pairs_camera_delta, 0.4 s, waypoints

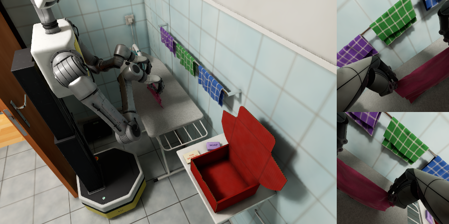R -68 -134 1329, 18 67 72, 91 -40 14, 0, tips 18 48 132, 24 60 135, 6 57 134, -11 55 131. L -150 -271 1471, 18 67 72, -91 40 -14, 0, tips 18 -48 132, 25 -61 135, 6 -60 134, -11 -57 131. Base. Camera 999, -6 -71 -70

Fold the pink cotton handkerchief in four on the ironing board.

R: position x=+0 y=+1 z=+1 thumb thumb_x=+1 thumb_y=+14 thumb_z=-6 index index_x=-2 index_y=-11 index_z=-4 middle middle_x=+0 middle_y=-2 middle_z=-1 ring ring_x=+0 ring_y=+1 ring_z=+0 | L: position x=+1 y=+1 z=+2 thumb thumb_x=+1 thumb_y=-13 thumb_z=-6 index index_x=-2 index_y=+11 index_z=-4 middle middle_x=+0 middle_y=+3 middle_z=-1 ring ring_x=+0 ring_y=-1 ring_z=+0 | base forward=+0 left=-1 turn_left=+0.0
